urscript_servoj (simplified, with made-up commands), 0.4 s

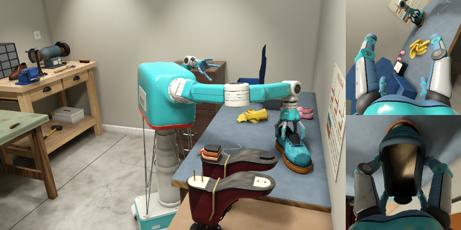R joints 64 93 -62 93 90 -90 78, 428 -560 79, -6 -18 -98, 48 -87 13, 97, tips 0 -57 124, 54 0 123, 0 53 123, -53 0 123. L joints 23 41 13 137 -82 67 -111, 374 173 245, 33 -93 -16, -94 -31 -11, 126, tips 0 73 123, 73 0 123, 0 -73 123, -73 0 123. Torso joints 321. Base. Camera -372 -1543 668, 25 90 -36, 96 -29 -6
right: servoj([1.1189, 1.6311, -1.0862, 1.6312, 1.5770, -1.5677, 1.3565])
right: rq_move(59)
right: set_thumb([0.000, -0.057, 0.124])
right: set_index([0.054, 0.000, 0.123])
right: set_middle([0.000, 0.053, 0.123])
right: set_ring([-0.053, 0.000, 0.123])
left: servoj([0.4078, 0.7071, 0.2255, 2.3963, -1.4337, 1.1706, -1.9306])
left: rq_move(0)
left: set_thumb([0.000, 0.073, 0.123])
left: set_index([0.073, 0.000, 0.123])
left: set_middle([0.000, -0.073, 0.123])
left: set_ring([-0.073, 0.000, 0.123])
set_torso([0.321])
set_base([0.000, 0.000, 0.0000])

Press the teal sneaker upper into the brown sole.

right: servoj([1.0944, 1.6280, -1.0927, 1.6323, 1.5709, -1.5313, 1.3582])
right: rq_move(89)
right: set_thumb([0.000, -0.025, 0.121])
right: set_index([0.005, -0.006, 0.109])
right: set_middle([0.000, 0.007, 0.111])
right: set_ring([-0.004, -0.006, 0.109])
left: servoj([0.4112, 0.7074, 0.2219, 2.3970, -1.4375, 1.1698, -1.9268])
